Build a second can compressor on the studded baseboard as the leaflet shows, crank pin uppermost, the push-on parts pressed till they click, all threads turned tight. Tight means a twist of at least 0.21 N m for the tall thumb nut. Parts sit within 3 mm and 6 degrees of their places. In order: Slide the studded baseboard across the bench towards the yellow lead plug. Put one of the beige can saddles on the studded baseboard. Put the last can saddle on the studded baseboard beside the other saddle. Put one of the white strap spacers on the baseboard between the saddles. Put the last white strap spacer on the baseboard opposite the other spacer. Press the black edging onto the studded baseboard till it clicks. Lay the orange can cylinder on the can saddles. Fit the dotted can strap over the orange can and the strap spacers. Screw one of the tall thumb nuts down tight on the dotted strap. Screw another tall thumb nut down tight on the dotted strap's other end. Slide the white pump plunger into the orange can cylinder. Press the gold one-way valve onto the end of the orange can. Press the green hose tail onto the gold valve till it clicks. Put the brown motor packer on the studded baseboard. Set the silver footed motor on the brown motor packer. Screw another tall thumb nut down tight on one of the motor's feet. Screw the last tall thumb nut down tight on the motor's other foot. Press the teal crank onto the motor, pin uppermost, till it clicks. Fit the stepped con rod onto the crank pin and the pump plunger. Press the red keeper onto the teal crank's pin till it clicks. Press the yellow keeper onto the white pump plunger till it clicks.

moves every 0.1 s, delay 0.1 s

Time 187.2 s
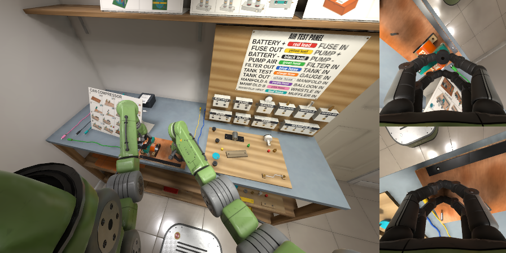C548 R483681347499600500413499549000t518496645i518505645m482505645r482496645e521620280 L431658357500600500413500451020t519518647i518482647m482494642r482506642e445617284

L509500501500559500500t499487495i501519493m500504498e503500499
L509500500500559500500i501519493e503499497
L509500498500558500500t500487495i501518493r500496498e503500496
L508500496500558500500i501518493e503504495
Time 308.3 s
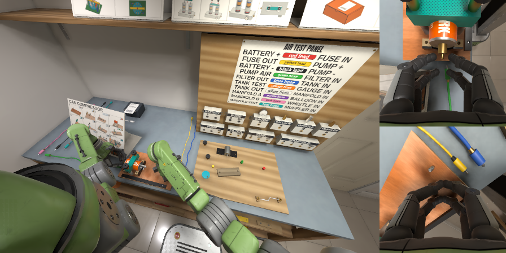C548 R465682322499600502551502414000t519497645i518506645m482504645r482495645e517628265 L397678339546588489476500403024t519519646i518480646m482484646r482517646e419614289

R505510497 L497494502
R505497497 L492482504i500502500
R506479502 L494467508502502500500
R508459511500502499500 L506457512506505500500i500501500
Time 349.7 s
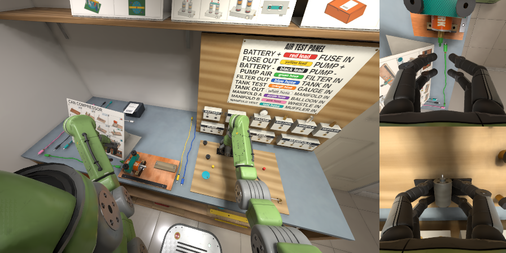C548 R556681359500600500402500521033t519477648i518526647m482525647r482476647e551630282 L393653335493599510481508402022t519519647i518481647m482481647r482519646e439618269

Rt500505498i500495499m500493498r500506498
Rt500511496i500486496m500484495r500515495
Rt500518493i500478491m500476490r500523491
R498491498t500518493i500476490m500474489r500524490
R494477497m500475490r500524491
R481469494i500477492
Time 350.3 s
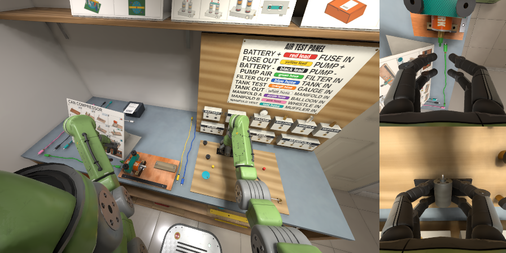C548 R555680358500600500402500521030t519478647i518524646m482523646r482477646e551630282 L393653335493599510481508402022t519519647i518481647m482481647r482519646e439618269

R464470489
R450475486
R443480484
R440486484
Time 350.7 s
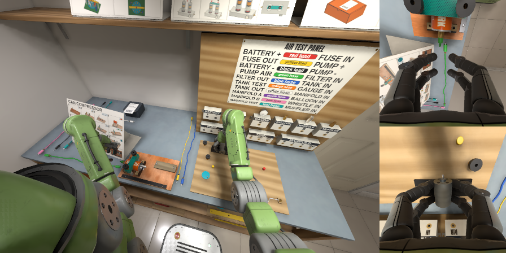C548 R542668355500600501402500521030t519478647i518524646m482523646r482477646e545628280 L393653335493599510481508402022t519519647i518481647m482481647r482519646e439618269

R439490483
R440492483499501501500
R440493483
R439494483
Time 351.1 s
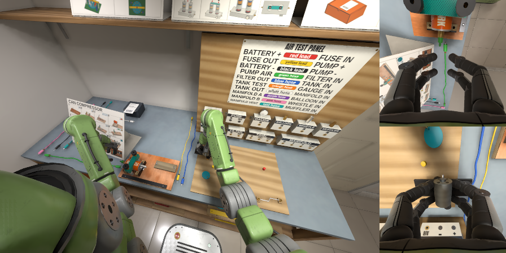C548 R517664348501600500402500522030t519478647i518524646m482523646r482477646e535627277 L394654335493599510481508402022t519519647i518481647m482481647r482519646e440618269

R440496482
R440497483
R440498483
R441500483
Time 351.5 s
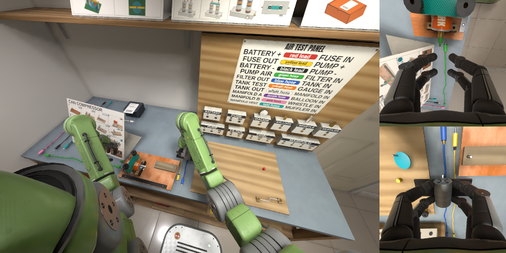C548 R491663342501600500403501522030t519478647i518524646m482523646r482477646e524626277 L394654335493599510481508402022t519519647i518481647m482481647r482519646e440618269

R442502483
R451507486
R465512489
R480512493
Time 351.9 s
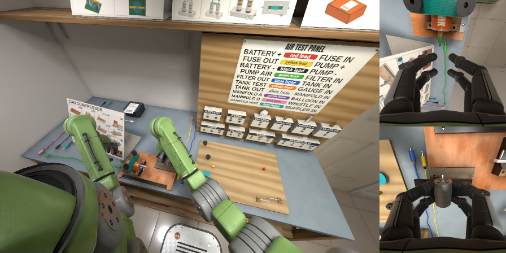C548 R467665335501600499403501522030t519478647i518524646m482523646r482477646e512624277 L394654335493599510481508402022t519519647i518481647m482481647r482519646e440618269

R493505497
hold
R502499499
hold
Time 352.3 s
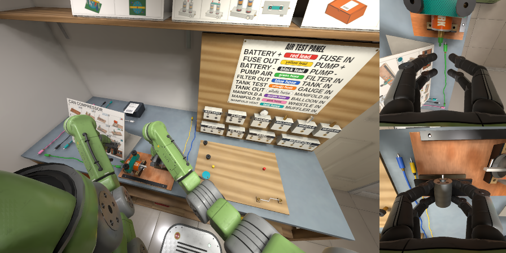C548 R462668334500600500403500522030t519478647i518524646m482523646r482477646e510625276 L394654335493599510481508402022t519519647i518481647m482481647r482519646e440618269

R501500499
R501501499
R501503499500499500500
R502503499
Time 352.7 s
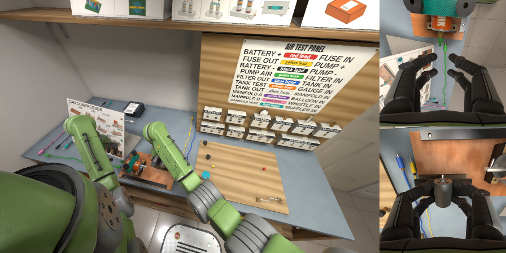C548 R462669334500600500403500522030t519478647i518524646m482523646r482477646e510625276 L394654335493599510481508402022t519519647i518481647m482481647r482519646e440618269

R502503499
R501504498
R501504498
R501504499
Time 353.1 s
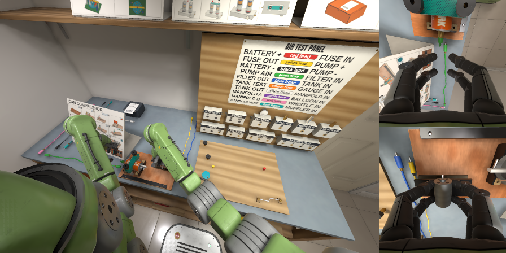C548 R462671334500600499402500521030t519478647i518524646m482523646r482477646e510626276 L394654335493599510481508402022t519519647i518481647m482481647r482519646e440618269

R501504499
R501504499
R501504499
R501504498
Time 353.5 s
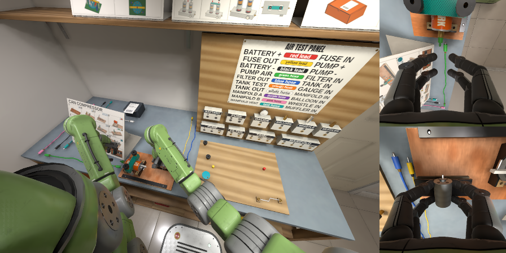C548 R462673334500600500402500521030t519478647i518524646m482523646r482477646e511626276 L394654335493599510481508402022t519519647i518481647m482481647r482519646e440618269

R501504498
R501504499
R501502499
hold
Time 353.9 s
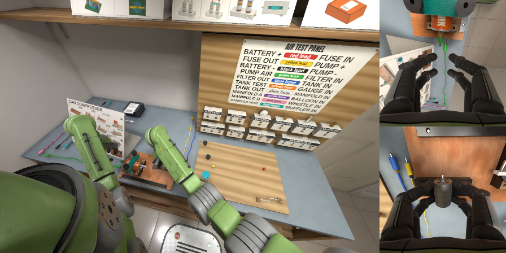C548 R462676334500600500402500521030t519478647i518524646m482523646r482478646e511627275 L394654335493599510481508402022t519519647i518481647m482481647r482519646e440618269

hold
R501501499t500509497i500488496m500487496r500512496
Rt500499500i500499500m500499500r500501500
Ri500501500m500501500r500499500
Rt500499500i500501500m500501500r500499500
Rt500498500i500502500m500502500r500498500
Rt500497500i500502500m500502500r500498500
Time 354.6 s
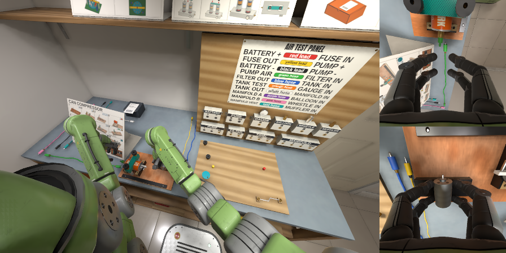C548 R462676334500600500402500522034t519476647i518526647m482525647r482476647e511627276 L394654335493599510481508402022t519519647i518481647m482481647r482519646e440618269

Rt500492500i500507500m500507500r500493500
Ri500505500m500506500
hold
hold
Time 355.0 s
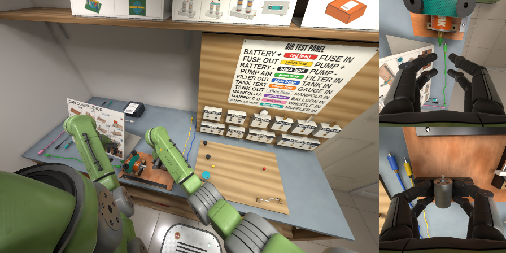C548 R462676334500600500402500521046t519469647i518531647m482530647r482470647e511627275 L394654335493599510481508402022t519519647i518481647m482481647r482519646e440618269

R501492499500499500500
R503480500500497500500
R510473506500490500500
R521475514500479500500
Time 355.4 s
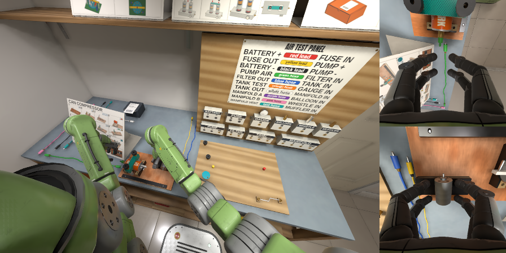C548 R463672334500600500402500520048t519468647i518532647m482532647r482468647e511626276 L394654335493599510481508402022t519519647i518481647m482481647r482519646e440618269

R529482519500471500500
R532488521500467500500
R530492521500466499500
R528495519500467499500
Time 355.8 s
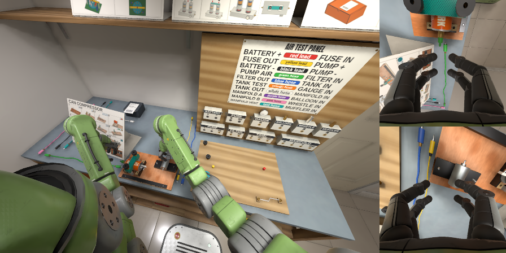C548 R473664342499600500402499482048t519468647i518532647m482532647r482468647e515623280 L394654335493599510481508402022t519519647i518481647m482481647r482519646e440618269

R527496518500467500500
R526497517500467500500
R526497518501467500500
R526498517501467500500
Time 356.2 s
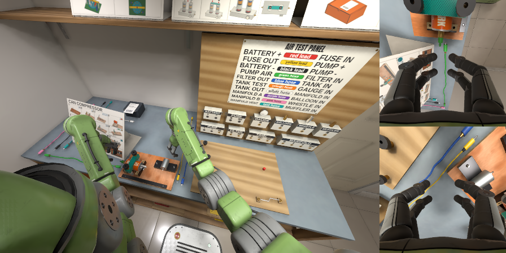C548 R484663350500600499422499438048t519468647i518532647m482532647r482468647e519619284 L394654335493599510481508402022t519519647i518481647m482481647r482519646e440618269

R526499517501467500500
R527500517500467500500
R527499518500467500500
R528499519501467500500
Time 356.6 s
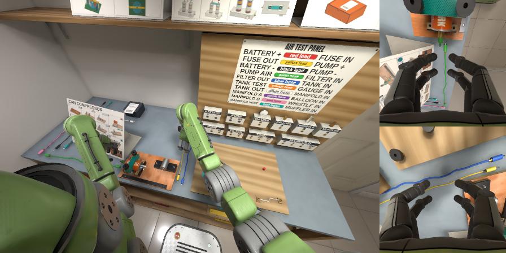C548 R495663358500600499460499409048t519468647i518532647m482532647r482468647e524616288 L394653335493599510481508402022t519519647i518481647m482481647r482519646e440618269

R530502520501467500500
R531504521501468500500
R529507520501472500500
R523512515501479500500
